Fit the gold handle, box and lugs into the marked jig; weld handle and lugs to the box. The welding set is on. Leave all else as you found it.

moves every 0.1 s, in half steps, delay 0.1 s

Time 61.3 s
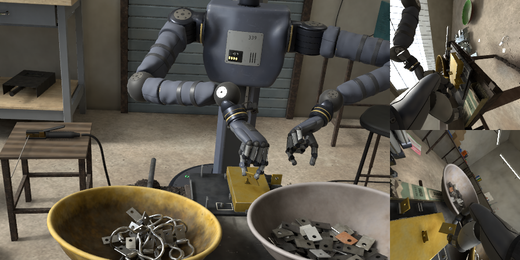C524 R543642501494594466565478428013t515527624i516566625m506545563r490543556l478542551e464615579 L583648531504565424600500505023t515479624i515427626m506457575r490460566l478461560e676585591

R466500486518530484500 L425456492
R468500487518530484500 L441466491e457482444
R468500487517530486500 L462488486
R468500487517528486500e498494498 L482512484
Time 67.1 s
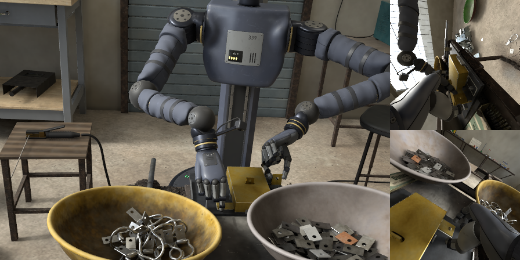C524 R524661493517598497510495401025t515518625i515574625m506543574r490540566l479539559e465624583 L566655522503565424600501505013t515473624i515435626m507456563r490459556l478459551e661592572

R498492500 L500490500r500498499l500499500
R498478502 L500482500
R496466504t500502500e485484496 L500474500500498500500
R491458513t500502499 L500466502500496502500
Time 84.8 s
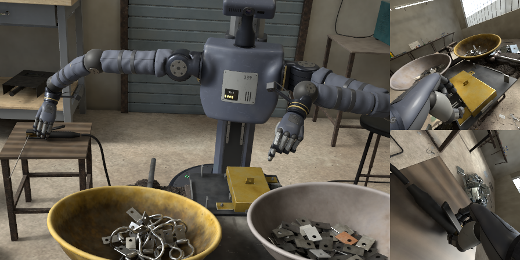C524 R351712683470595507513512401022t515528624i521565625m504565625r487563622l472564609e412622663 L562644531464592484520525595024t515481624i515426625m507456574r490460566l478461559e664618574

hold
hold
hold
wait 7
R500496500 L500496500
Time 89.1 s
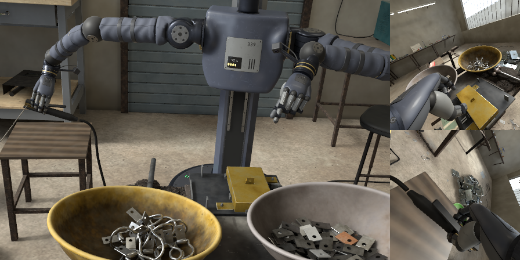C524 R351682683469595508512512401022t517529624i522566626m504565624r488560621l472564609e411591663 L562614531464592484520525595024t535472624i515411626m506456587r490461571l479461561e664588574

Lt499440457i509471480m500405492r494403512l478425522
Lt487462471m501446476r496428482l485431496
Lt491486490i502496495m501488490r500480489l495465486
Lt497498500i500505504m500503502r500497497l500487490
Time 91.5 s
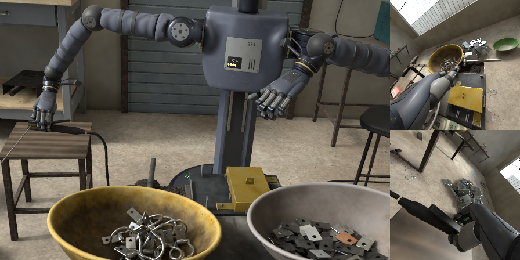C524 R365689651494600496496496400022t512528624i522565625m504565625r488563622l472564609e412581663 L558612530491599508580503561000t565404580i523420605m505416611r487422606l468431591e656583567

R543520404507520493500 L495510509499554490500
R544520410512520497500 L497514510497554492500
R545518420516520498500t505532487l500499500 L497518512495556494500
R544514431518522502500 L498520516496554496500
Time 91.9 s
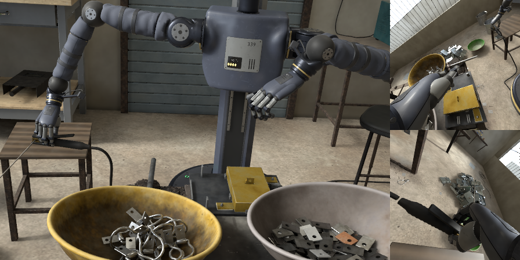C524 R375695631498600503482503402023t512527624i522565625m504565625r488563622l472564609e412576663 L557614531501600509597497524000t565404580i523420605m505416611r487422606l468431591e650584563

R539508449516518502500 L500520516496542498500
R531502468512514503500 L500516514494530501500
R526500479512512501500 L499514512494526501500e498506498
R528500479512510501500t506532487l499498500e506522536 L499516512496526500500e492504499
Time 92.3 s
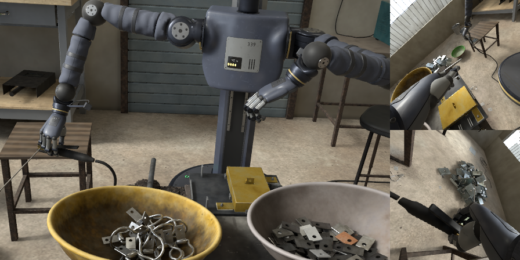C524 R383698619497598518469516406023t513527624i522565625m504565625r488563622l472564609e412576664 L557619534505600503599495490000t565404580i523420605m505416611r487422606l468431591e647588561

R539500475516514502500e506530534 L498526516494534501500e492512499
R560498465523518503500 L497536527492544503500
R574490461527522505500 L494544535489550505500
R573484470529522505500 L494552535487552506500
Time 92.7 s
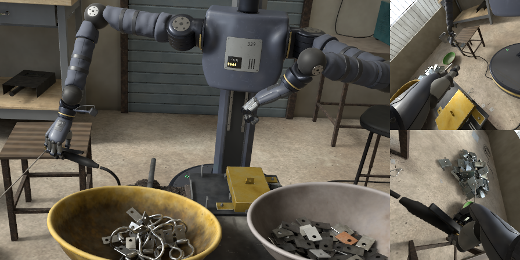C524 R390698616497595530461526412023t514527624i522565626m504565625r488563621l472563609e413581668 L556624538504600498594495467000t565404580i523420605m505416611r487422606l468431591e646590560

R578480477528520503500t506532487i498479491 L490558539485554506500
R586476478528518503500 L487560544485552508500
R592472481528516501500r500496499l501500500 L483566548485552508500e492534501
R597470483528514499500 L484570550483552510500e490532501
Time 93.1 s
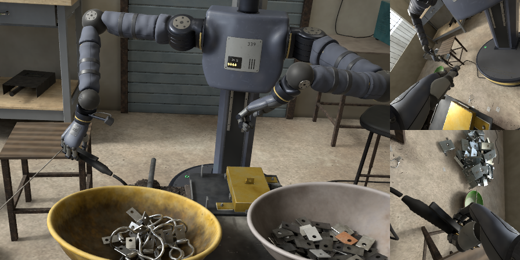C524 R407694611499586550447543426023t515528624i522566626m504565625r488562621l472562609e411585662 L553636546496599487575494434000t565404580i523420605m505416611r487422606l468431591e644598560

R601470483526514495500 L478572553483552510500e484536500
R605470482523512493500 L474574553481550510500e480540500
R607470482523510493500 L470576556481550510500e476540499
R609472482521510492500 L467576560481550510500
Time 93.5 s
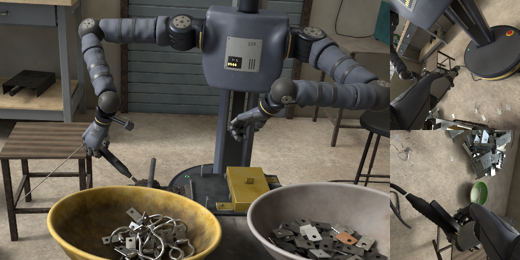C524 R428688609506574566442557442022t517528624i522567626m504565625r488560620l473563609e410592652 L548651557483596477546488412000t565404580i523420605m505416611r487422606l468431591e641606560

R611474483519510492500 L465576560481550510500
R611474483519508490500t500531487i498476490r500499500l500499500e515534420 L461576563481550510500
R609476486517508490500e519526417 L459578565481550510500
R607478486517510490500e523526419 L455576567481552510500
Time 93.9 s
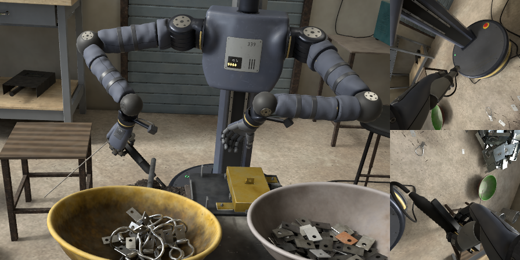C524 R452682606513562577442568455022t519529624i521567626m504565625r488559620l473562609e412600636 L540668569466590474512476404000t565404580i523420605m505416611r487422606l468431591e633615560

R608478490517512490500e528530424 L455574567483552508500
R608478494515512490500t498529488r500501501l500501500e534532428 L455570567483550508500
R600480497513510492500e535528434 L459562561485544508500
R590482498513510492500t495529488 L466552552489536505500
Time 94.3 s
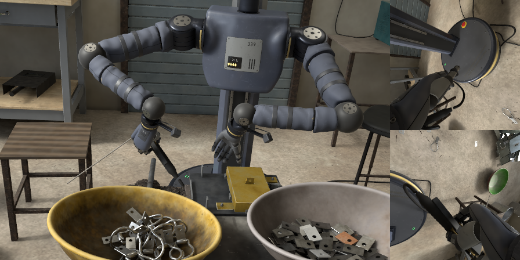C524 R475677604522551583443576469022t520529624i518568626m504564624r488559620l473562609e418606619 L529684584451584478477463410000t565404580i523420605m505416611r487422606l468431591e620624560

R574484500511510493500 L474538539492526503500
R563486501509508495500 L483526526494518503500
R547488503508506497500t494530488r501499500l500499500 L492514515496510502500
R532492502506504497500 L497504506
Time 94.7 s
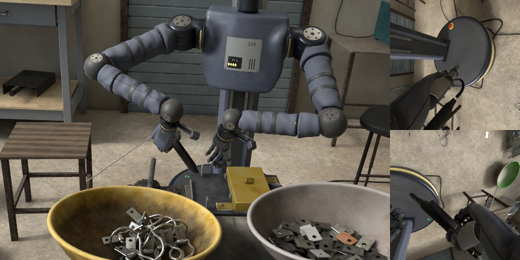C524 R492673604529543586444580479022t520529624i518568625m504564624r488560621l473563609e425611608 L523693593444581483460456420000t565404580i523420605m505416611r487422606l468431591e611629561

R518494500502504496500
Rt493530487m501495499r500499500
hold
R500498500500502498500
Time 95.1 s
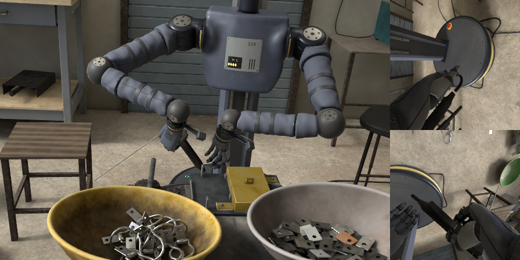C524 R496672604531540586444581482022t519528624i518567625m504564625r488560621l473562609e427613606 L522693594443581483459455420000t565404580i523420605m505416611r487422606l468431591e610630562

Rt492530487
hold
L498502504504498502500
L497506510509492505500
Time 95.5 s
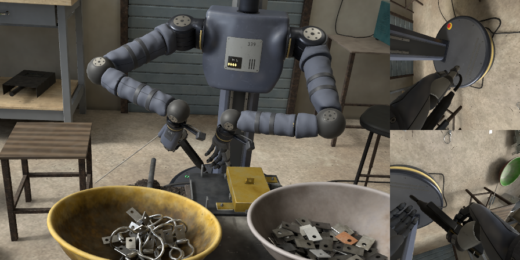C524 R496672604531540586444581482023t518528624i518567625m505565625r488561621l473562609e427613606 L522693594444581483459455420000t565404580i523420605m505416611r487422606l468431591e610630562

L493512523514484513500
Rt492530487 L488518534520476520500
L484522540527472523500
L482522540529470525500
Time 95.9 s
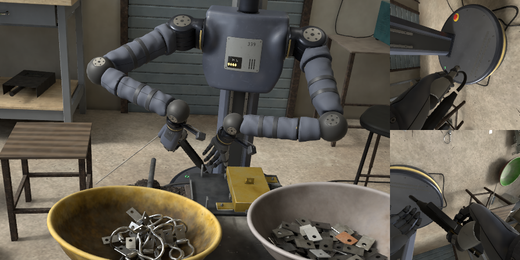C524 R496672604531540586444581482023t518528624i518567625m505565625r488561621l473562609e427613606 L520696598439577485472461412000t565404580i523420605m505416611r487422606l468431591e615635566

L479522529525472521500
L477522513518478518500
Rt491530487r500497499 L475520491511488511500
L475518475505496506500
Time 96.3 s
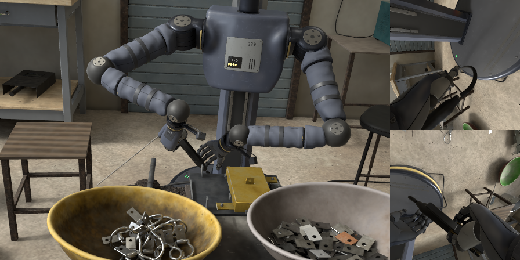C524 R496672604531540586444581482023t517528624i518567625m505565625r488561621l473562609e427613606 L516700604430570485496475403000t565404580i523420605m505416611r487422606l468431591e621643575

L476514468
L480512470
L485508478
L490506485
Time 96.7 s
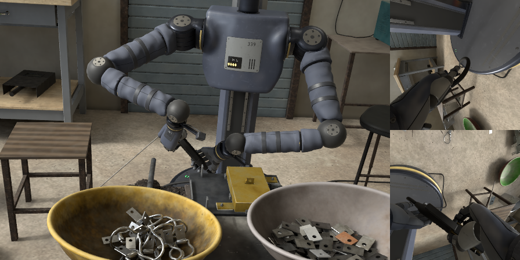C524 R496672604531540586444581482023t515528624i518567625m505565625r488562621l473562609e427613606 L511704598429569485498477403000t565404580i523420605m505416611r487422606l468431591e618644574

L495502493
hold
Lt500501500
hold
Li500505498m500505498r500505498l500504498
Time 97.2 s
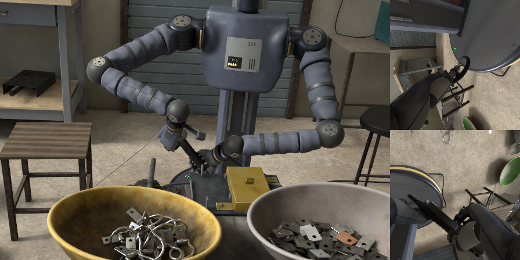C524 R496672604531541586443581482023t516528624i518567625m505565625r488561621l473562609e427613606 L509704596429569485498477403000t564404580i523420605m505416611r487422606l468431591e616644574

Li500513493m500515492r501513492l501511493
Li500513493m500514492r501513492
Li500511492m500513491r501512491l501509492
Rt491531487i503476491m500494499 Lt501500500i499509491m500511490r500510490l500499501
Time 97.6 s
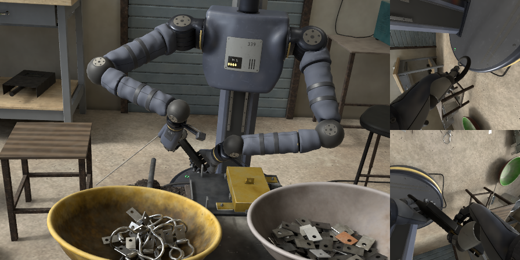C524 R496672604531541586444581482023t516528624i518567625m505565625r488561621l473562609e427613606 L509704596429569485498477403000t563404580i523433597m505430603r488435598l469441585e616644574

Li499508490m500510489r500509490
Li500507490m500508489r500507489
L500500500i501506490m500506489r500503496
Rt490532486i499478492m500495499r500498499 Li500506490m501505491r500499501
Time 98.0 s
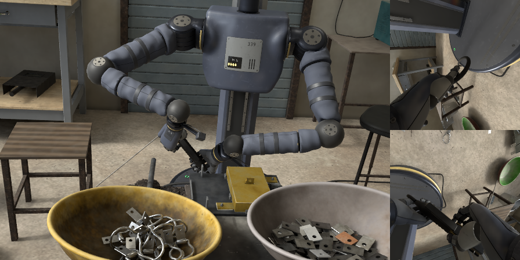C524 R496672604531541586443580482023t516527624i522567625m504565625r488561621l473562609e427613605 L509705596430569485498477403000t565404579i522444583m505443588r488445587l469439587e616644574

Li500500499m500501499r500501499l500502498
Li500500499m500501498
Li500501498l501503498
Li500501498m500502497r500502497l501503498
